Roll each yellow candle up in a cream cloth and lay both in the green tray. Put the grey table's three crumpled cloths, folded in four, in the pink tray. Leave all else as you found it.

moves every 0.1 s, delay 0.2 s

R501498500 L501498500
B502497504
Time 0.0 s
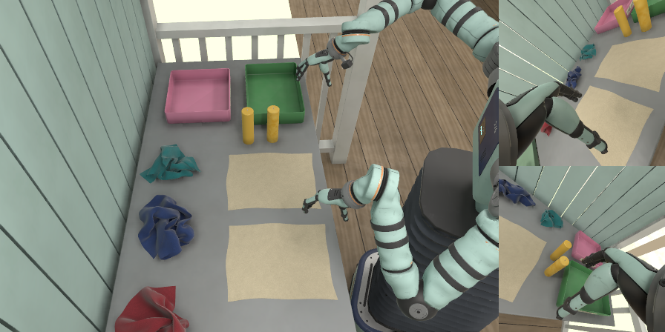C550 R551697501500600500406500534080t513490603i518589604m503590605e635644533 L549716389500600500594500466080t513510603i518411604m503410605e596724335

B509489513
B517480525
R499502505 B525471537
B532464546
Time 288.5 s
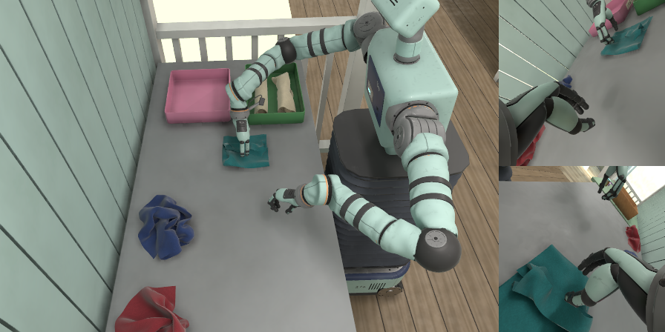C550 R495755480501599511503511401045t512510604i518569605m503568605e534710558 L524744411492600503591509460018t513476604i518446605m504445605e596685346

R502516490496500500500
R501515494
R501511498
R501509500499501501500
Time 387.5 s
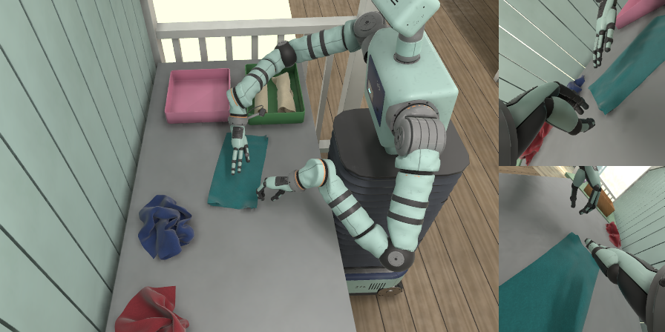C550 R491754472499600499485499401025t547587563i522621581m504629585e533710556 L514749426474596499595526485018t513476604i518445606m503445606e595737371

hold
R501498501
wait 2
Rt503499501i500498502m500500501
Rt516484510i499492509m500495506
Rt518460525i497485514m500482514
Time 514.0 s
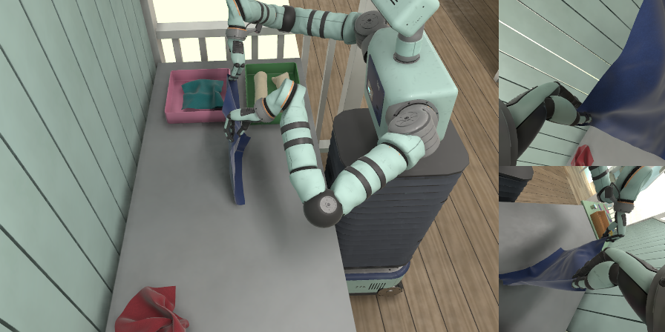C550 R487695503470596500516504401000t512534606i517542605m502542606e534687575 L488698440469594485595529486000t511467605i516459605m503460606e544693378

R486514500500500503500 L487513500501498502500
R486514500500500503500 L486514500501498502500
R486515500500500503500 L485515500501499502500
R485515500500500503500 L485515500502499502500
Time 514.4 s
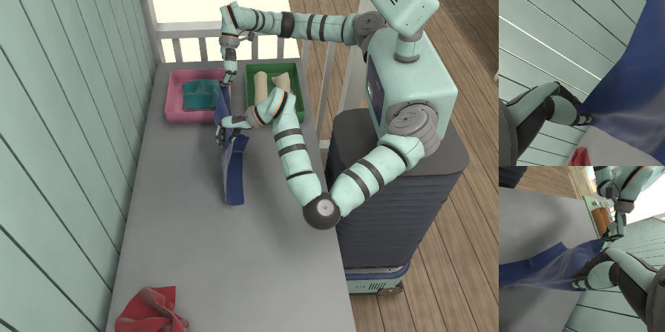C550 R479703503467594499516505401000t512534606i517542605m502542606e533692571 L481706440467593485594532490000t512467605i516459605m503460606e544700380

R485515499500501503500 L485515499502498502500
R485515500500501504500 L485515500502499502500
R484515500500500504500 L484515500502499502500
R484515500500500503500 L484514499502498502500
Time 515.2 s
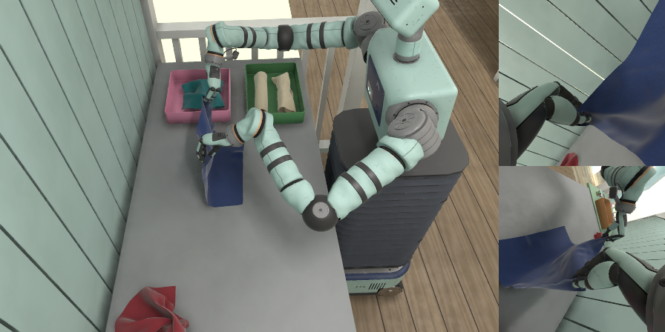C550 R464717503459591499515506401000t512534606i517542605m502542606e532700563 L465721440463592488593537496000t512467606i516460605m503460606e544707384

R485512500500501503500 L485512500501498502500
R486512500500501504500 L485511500501498503500
R486511500500500504500 L485511500502499503500
R485511500500500503500 L485511499501499503500
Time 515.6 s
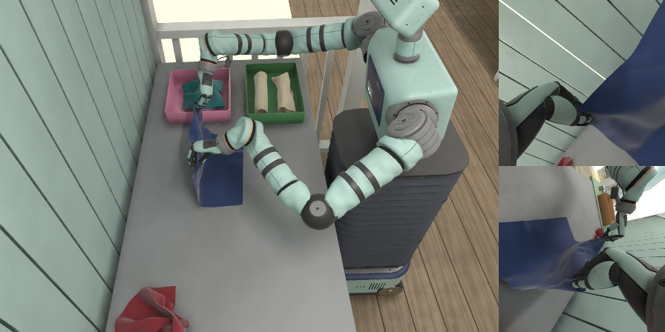C550 R456724502455589499514506401000t512534606i517542605m502542606e531702559 L458727439460591489592540499000t512467606i516460605m503460606e543710387

R486510499501500503500 L486511500501498503500
R489508500501500503500 L489508500
R493505500500500503500 L493504500
R497501500 L497501501501500501500
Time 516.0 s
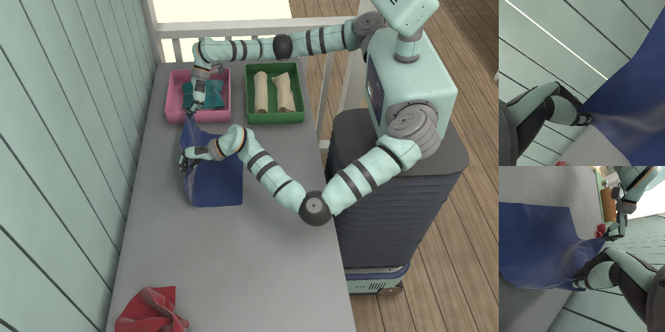C550 R449730502452588499515507401000t512534606i517542605m502542606e530702553 L451733439457590490590543502000t512467606i516460605m503460606e542711391

hold
hold
hold
hold
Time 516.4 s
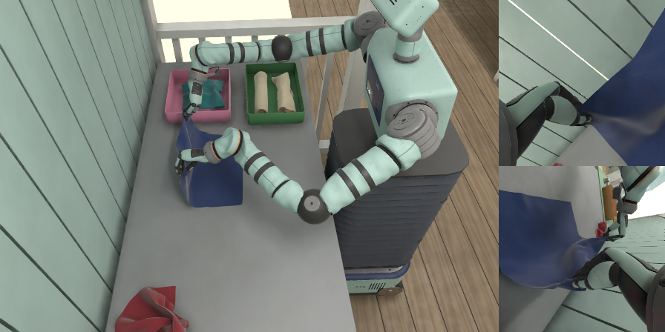C550 R447731502450587499515507401000t512534606i517542605m502542606e529702552 L449734439457590490590544502000t512467606i516460605m503460606e542711391

hold
L501498499
hold
L501498500
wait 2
R505498502500500499500 L504498499
R509498504501499498500 L508497498
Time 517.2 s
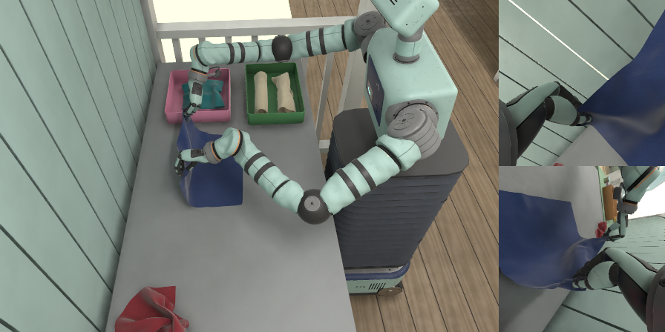C550 R447731502450587499514507401000t512534606i517542605m502542606e529702552 L449734439457590490590544502000t512467606i516460605m503460606e542711391

R514498505501498497500 L513497497
R517499506501498497500 L516498495e506501490
R519500505501498497500 L517500495e507502490
R520502505501498496500 L518502496e508505491
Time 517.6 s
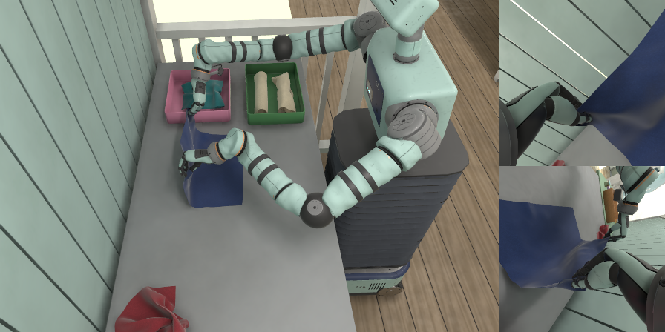C550 R452731504453588499517508402000t512534606i517542605m502542606e531704557 L453733437456589490590544502000t512467606i516460605m503460606e545712387

R521505505501498496500 L519505497e509507492
R521508504500498497500 L519508498e510508493
R522510503500498497500 L519510498e510508494
R521511503501498497500 L518510498e510508494
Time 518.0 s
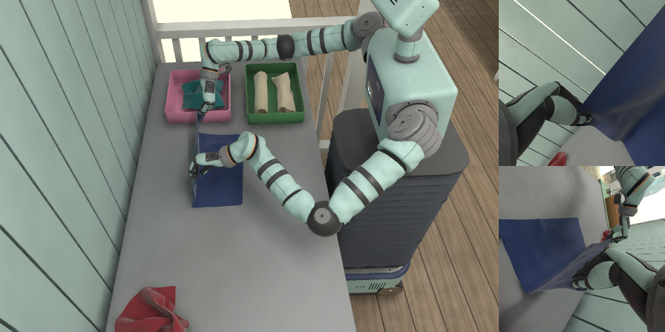C550 R461734506457590499520509402000t512534606i517542605m502542606e534708563 L461736436456589491590544502000t512467606i516460605m503460606e549715383

R519511502501498497500 L517510499e509508495
R516511502501499497500 L515510499
R515511502500499498500 L513510499501500500500
R515510502500499498500m502493497 L513510499
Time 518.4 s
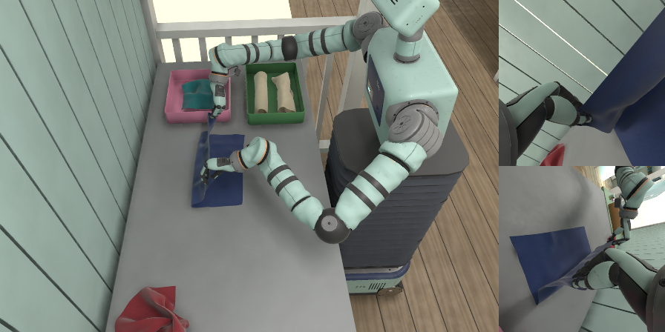C550 R469739507461592500523509403000t512534606i517542605m502543606e538712567 L469741435456589491590544502000t512467606i516460605m503460606e554719380

R515511501500499498500 L513510500501501500500
R514512501500499498500 L512511500
R512512501501499498500 L511512500
R511512501501499498500 L510512500501500500500
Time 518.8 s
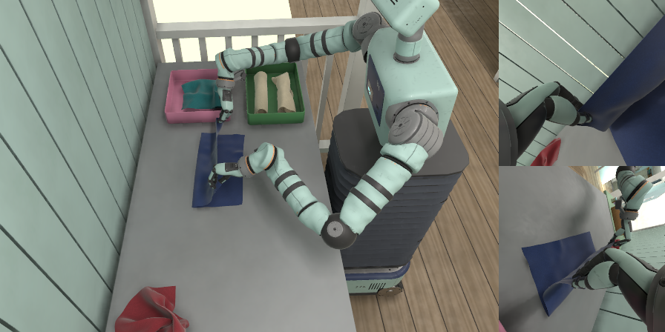C550 R476745508463593499525509403000t512534606i517542605m504544607e542716570 L474746435456590492590544502000t512467606i516460605m503460606e558722379

R509510500 L507509500
R506507500500499499500 L505506500
R504503500
hold
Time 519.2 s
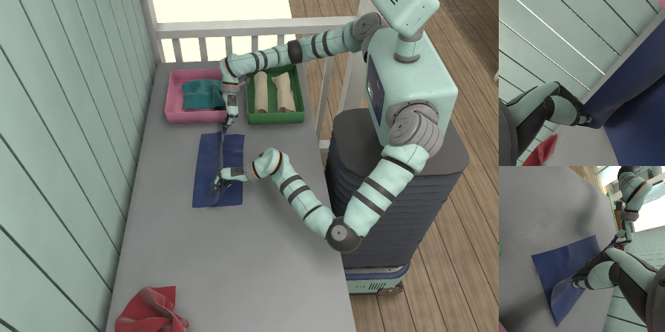C550 R479750508466594499526509404000t512534606i517542605m504544607e544718571 L477751436456590493590544502000t512467606i516460605m503460606e561725378

hold
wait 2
R503501501 L504501500501501500500
R506504501 L506504500e502499497
R509507501 L508506500e503501498
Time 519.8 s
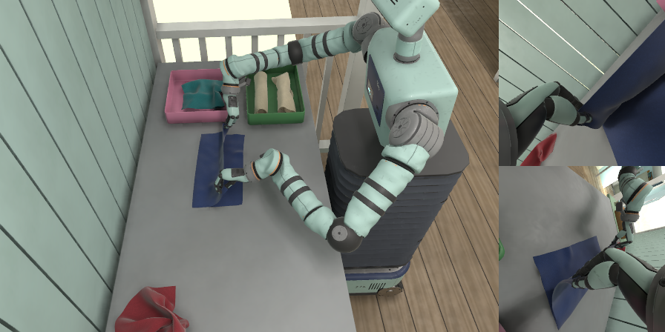C550 R480751508466594499527509404000t512534606i517542605m504544607e544719571 L477752436456590493590544502000t512467606i516460605m503460606e561725378

R510509501500499500500 L510508500e506504499
R510509500 L510509500e506504499
R510509500 L509508500501500500500
R509509501501500500500 L508508500
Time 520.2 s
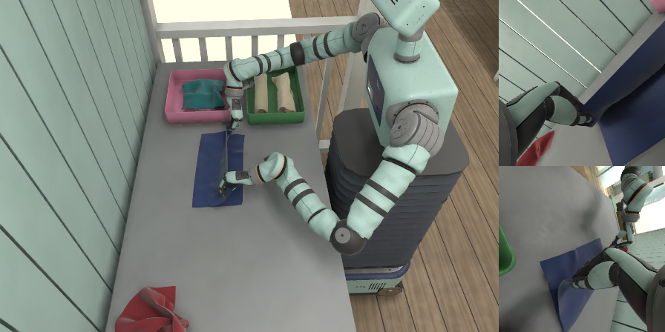C550 R484755508466594499527509404000t512534606i517542605m504544607e547722573 L481756436456590494590544502000t512467606i516460605m503460606e564726377

R508508501 L508507500
R507507500e505508498 L507507499501501500500
R507507500 L506506499
R506506501 L506506500501500500500
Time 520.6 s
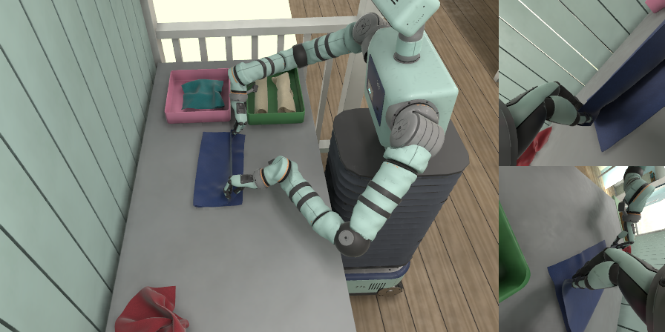C550 R487760508466594500528510404000t512534606i517542605m504544607e550725573 L484760436456590496590544502000t512467606i516460605m503460606e567728376

R505506501 L506505500501500500500
R505506500 L505504500501501500500
R505504500 L504504500502501500500
R503503500 L503503500
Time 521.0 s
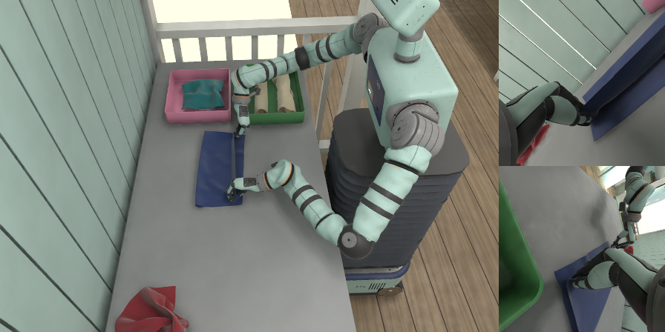C550 R489763508466594500527510404000t512534606i517542605m504544607e552726574 L486763436456590497590544502000t512467606i516460605m503460606e569729376

R502502501 L502501500
hold
L501499500
R501499500
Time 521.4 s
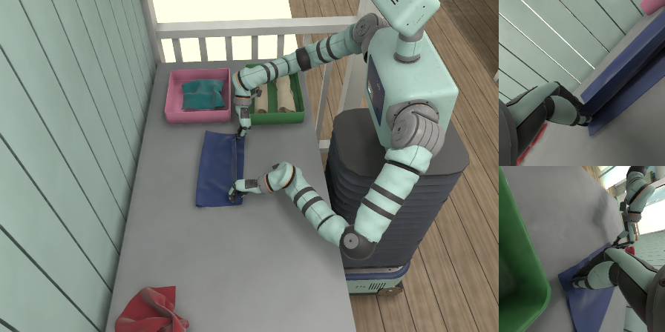C550 R490764508466594500528510404000t512534606i517542605m504544607e553728574 L487764436456590499590544503000t512467606i516460605m503460606e570730376

hold
Lt502484495
Rt502510497i500495498m500497497 Lt501490496i501505498m500501499
R501499501t501498499i501505500m500505498 Lt501501498i502494500m500492499
Rt501490499i500514501m500512499 L502498500t501508499i502487501m500486500
Rt502488499i500514500m500511499 L502498500t501509499i501485501m500486500
Ri500509499 Li501489500m500492500
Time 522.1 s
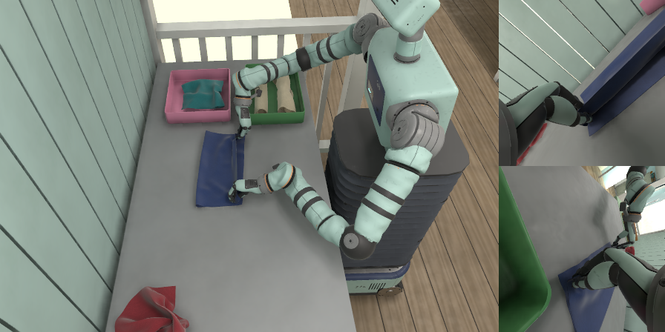C550 R490764508466594500528510404000t511534605i518545606m504547606e553728574 L487764436456590498590544503000t512468605i517457605m503456605e570730375

Ri500503499 Li500496500
Rt500499500 Lt500501500
Li500501500
Rm500499500
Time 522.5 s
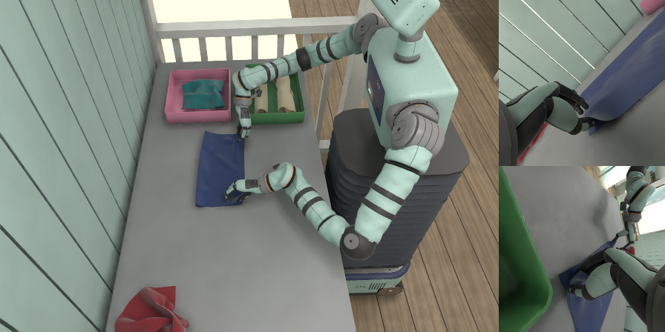C550 R490764508466594500527510404020t513523605i518556605m503556605e553728574 L487764436456590499590544503018t513476604i518445605m503445605e570730375

R502498500 L502498500
hold
R502498501 L502498500
hold
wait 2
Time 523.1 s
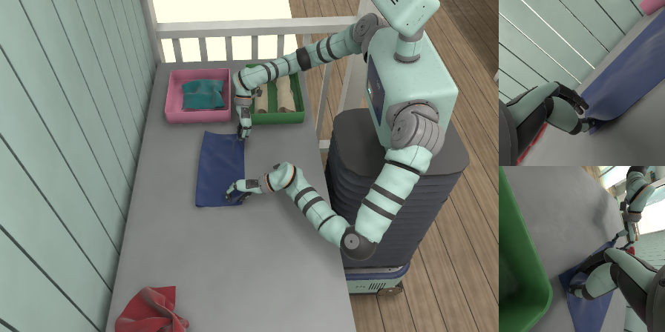C550 R490764508466594500527510404020t513523605i518556605m503555605e553728574 L487764436456590499590544503018t513476604i518445605m503445605e570730375

R503498501 L504498500
R505497502500500499500 L507498500
R507496503499501499500 L510497500500500499500
R508495503499502498500 L512496500e503497496
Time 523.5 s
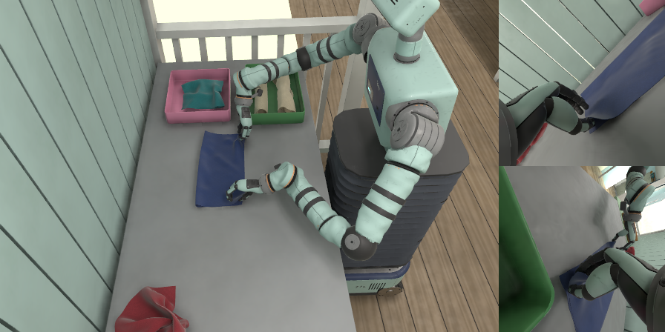C550 R491764509466594500528510404020t513523605i518556605m503555605e553728575 L489764436456590499590544502018t513476604i518445605m503445605e571730375

R508494502 L512496499500500499500e503497495
R507493501500501498500 L512495498500500498500
R505492500499503497500 L511494497500500498500
R504490499499503497500 L511493497500500498500
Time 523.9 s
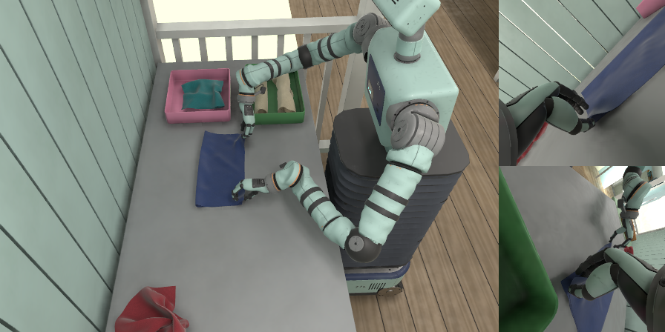C550 R494762510469595500526508404020t513523605i518556605m503555605e555727577 L494763435459591499591541503018t513476604i518445605m503445605e573729373

R505489499499503497500 L511491497500500498500
R504489499499503496500 L509489496500500498500
R503490499499503497500 L507490497
R502492499499502498500 L506492497500500499500
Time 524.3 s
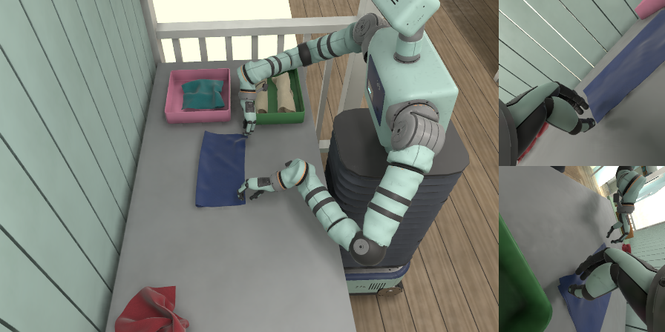C550 R496758509474597500521505402020t513523605i518556605m503555605e554725579 L498759434461592499592539503018t513476604i518445605m503445605e575728370

R501495500
hold
hold
hold
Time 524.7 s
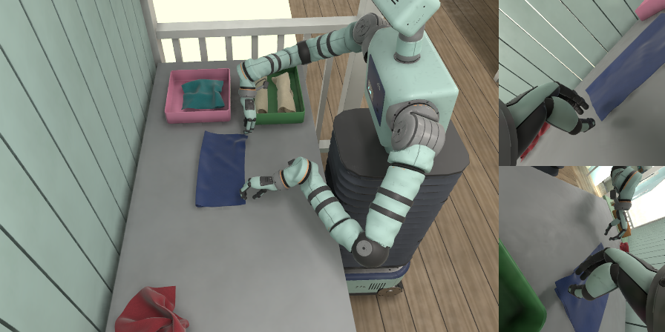C550 R496756509476597499519504402020t513523605i518556605m503555605e553724579 L500758433462593499593538503018t513476604i518445605m503445605e576727369

R498496495500501499500t500494500i500505500m500506500 L501498500
R493494488500502498500t500489500i500511500m500512500 L502497500500501499500
R488492481500503497500t500485500i500515500m500515500 L503496499
R486492477499504496500i500511500 L503496499499501499500
R485492476499504495500 L503497499
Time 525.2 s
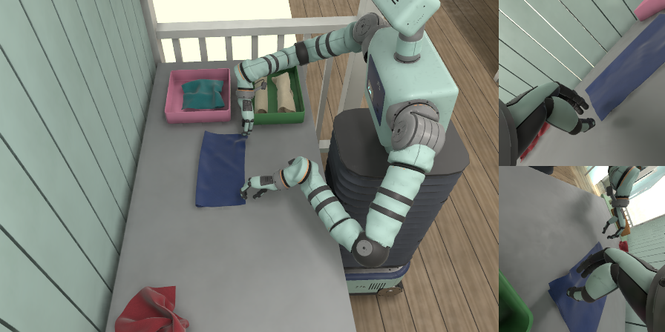C550 R493754504479598500517504401040t513514605i518566605m503566605e549722574 L500757433463593499593537502018t513476604i518445605m503445605e576727369

R486492477500503496500 L503496499499501499500
R487494478500503496500 L503495499500502499500
R488495479499504496500 L503496499
R489497480499504496500 L503496499499501499500
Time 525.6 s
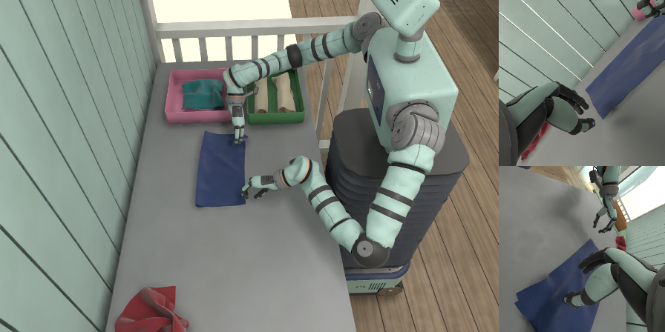C550 R486752494487599501512502401051t513507605i518572605m503571605e541719564 L501756432465594499594535499018t513476604i518445605m503445605e576725367

R490498481499504497500 L504496499499501499500
R490500481499503497500 L504496499500501499500
R491502481499503498500 L503495499500501499500
R491503481500503498500 L503495499499502499500
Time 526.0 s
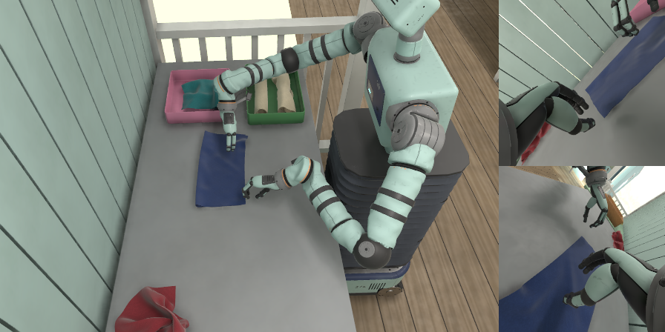C550 R481752485493600500506500400051t513507605i518572605m503571605e536716554 L502755432466594499594534498018t513476604i518445605m503445605e576724366

R491505482500503498500 L503496500
R493507484499503498500 L503496500e497494497
R494507487499503498500 L503496499500501499500e497493496
R496507492500503499500 L503496499
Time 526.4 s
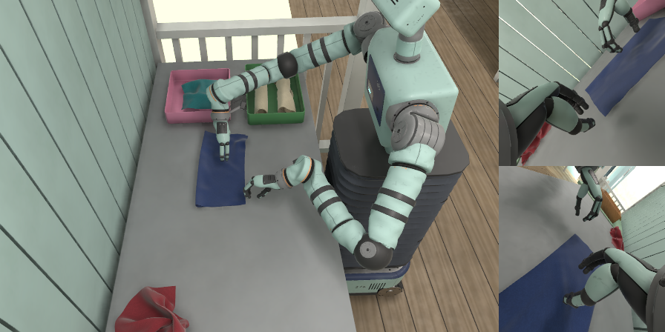C550 R477755476498600500502500400051t513507605i518572605m503571605e534714543 L503754431467594499594533496018t513476604i518445605m503445605e576722365

R498507495500502499500 L504496500499502499500
R500507497 L504495500
R500508499 L503496500500501499500
R500508500 L503496500500501499500
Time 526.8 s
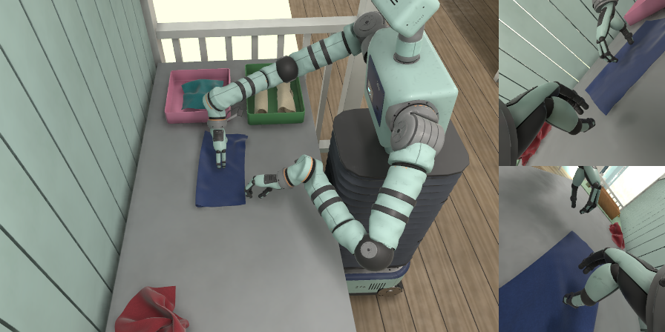C550 R476759473500600500499500400051t513507605i518572605m503571605e533713539 L504753431468595499595532493018t513476604i518445605m503445605e576720364

R500508500 L503495500499501499500
R501507501 L503496500499501499500
R501506501 L503496500500501499500
R501505501 L503496499500501499500
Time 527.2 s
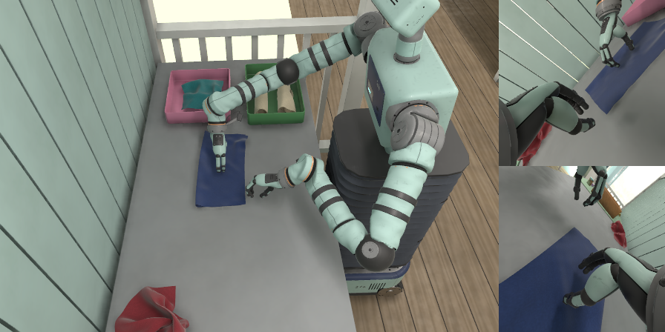C550 R475763473500600500499500400051t513507605i518572605m503571605e534714536 L505751430470595499595530492018t513476604i518445605m503445605e576719363

R502504501 L503496499499502499500
R502503501 L504496500
R501502501 L503496500500501499500
R501501501 L503496500
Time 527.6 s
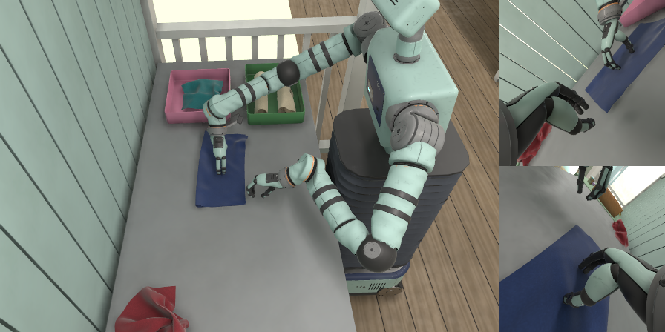C550 R475766473500600500499500400051t513507605i518572605m503571605e534715535 L507750430471596499595528490018t513476604i518445605m503445605e576717361

hold
L501498501
hold
hold
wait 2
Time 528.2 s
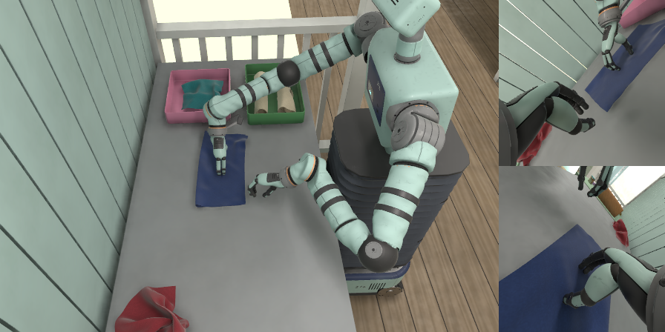C550 R475766473500600499499499400052t513507605i518572605m504571605e534715534 L507750429472596500595528489018t513476604i518445605m503445605e576716361

Rm500501500
Rt499500500m500501501
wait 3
Rm500502500
Rt500505500i500494500m500495500
Rt500511500i500488500m500489500
Rt500512500i500488500m500488500
Rt500511500i500488500m500488500
Rt500511500i500490500m500489500
Rt500511500i500495500m500495500
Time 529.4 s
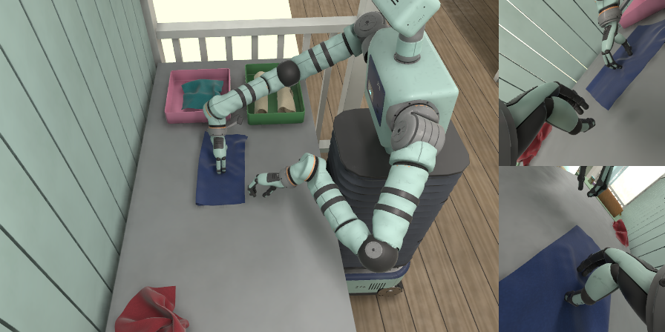C550 R475766473500600500499500400035t513513605i518560605m504561605e534715534 L507750429472596500595528489018t513476604i518445605m503445605e576716361

Ri500498500
Rt501516495i499489497m500494498
Rt503530487i499478491m500487495
Rt504532483i499476489m500486494
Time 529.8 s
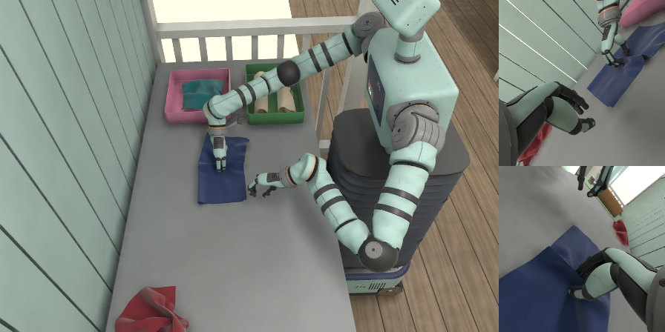C550 R475766473500600500499500400020t512521605i518554605m504554605e534715534 L507750429472596500595528489018t513476604i518445605m503445605e576716361

Rt503520490i500485493m500492497
Rt503516493i502487495m501495499
Rt502512495i500490496m501497500
Rt500508498i497493498m500497500
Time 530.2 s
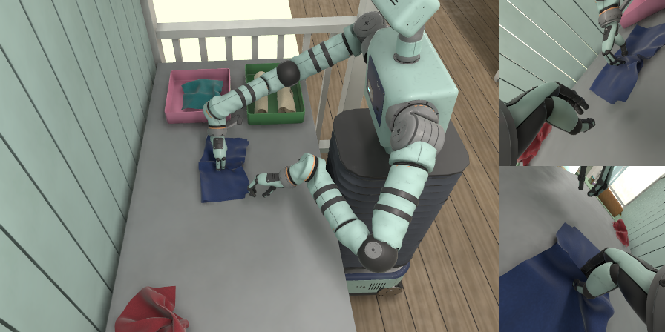C550 R475767473500600500499500400000t513533602i517545603m503545602e534715534 L507750429472596500595528489018t513476604i518445605m503445605e576716361

Rt499505499i498495499m500498500
Rt499502500i499496499m500499500
Rt500501500i500496499m500499500
Rt500500501i500498500
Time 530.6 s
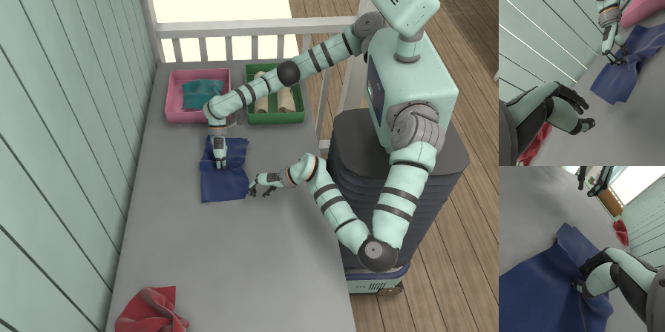C550 R475767473500600499499499400000t513532603i518544604m504545604e534715534 L507750429472596500595528489018t513476604i518445605m503445605e576716361

Rt500499500m500500501
Rt500499500i500499500
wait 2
Rt500499500
hold
Ri500500501
Rt500499501
hold
Ri500501500
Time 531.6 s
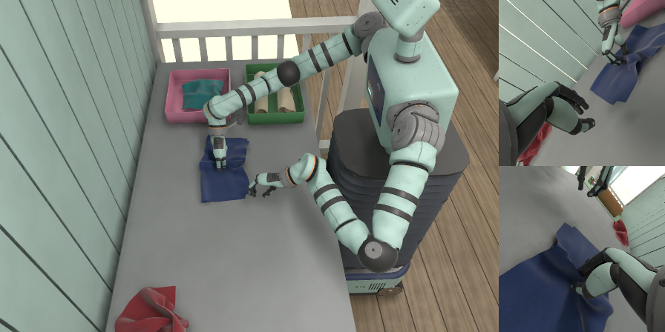C550 R475767472500600499499499400002t513529604i518543605m504545605e534715534 L507750429472596500595528489018t513476604i518445605m503445605e576716361

Rt500501500
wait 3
Rt500504499i500497499m500498499
Rt500508498i500495498m500497499
Rt501510497i499494498m500496499
hold
Rt500508498
Rt500506498i500496498m500498499
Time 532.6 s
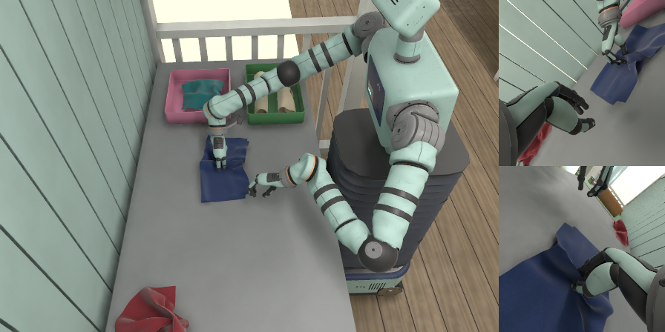C550 R475766473500600499499499400000t513530604i517543605m503543605e534715534 L507750429472596500595528489018t513476604i518445605m503445605e576716361

Rt500505499i500497499m500499500
Rt500504499i500498499
Rt500503500i500498500
Rt500502500
Ri500498500
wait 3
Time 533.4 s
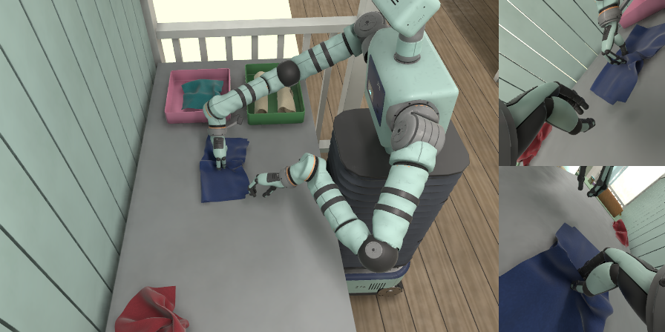C550 R475766472500600499499499400000t513530605i518543606m503543605e534715534 L507750429472596500595528489018t513476604i518445605m503445605e576716361

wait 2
R501500502
R501498502
R502495502
R502492501
R501489501 L501498502499501500500
R502488501
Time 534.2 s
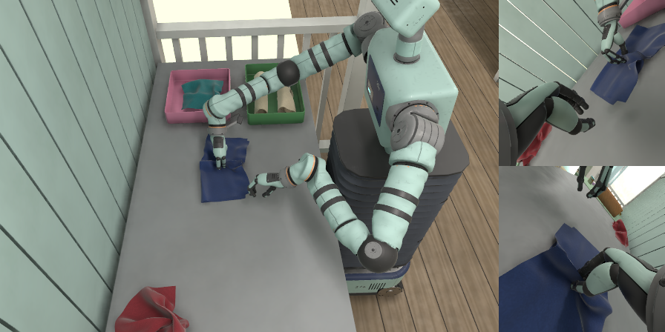C550 R475765473500600500499500400001t513530605i518543606m503543605e534715535 L507750429472596500595528489018t513476604i518445605m503445605e576716361

R502488500 L501499501500500500500
R501487501
R501485501
R501485501
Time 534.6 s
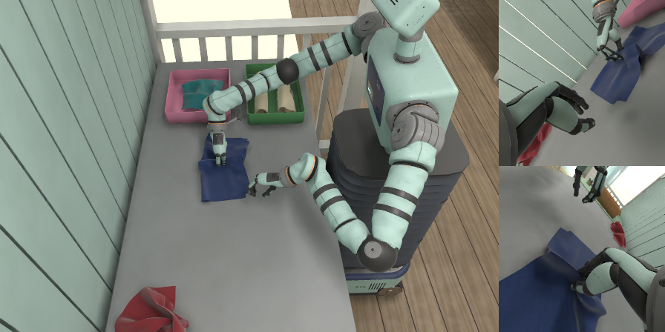C550 R475760473500600500499500400001t513530605i518543606m503543605e533714537 L507750430472596499595527488018t513476604i518445605m503445605e576716361

R502484501 L501498501
R502482502
R502481502
R502481501
